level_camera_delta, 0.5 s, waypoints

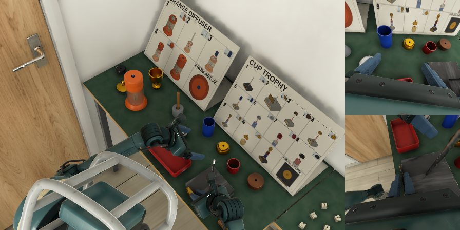R 79 1202 575, -41 72 56, 81 0 59, 11. L 75 1184 767, 68 68 28, 38 0 -93, 110. Base. Camera 2021, 0 80 60, 100 0 0

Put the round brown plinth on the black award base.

R507493491500500500506 L500500500 B500500500
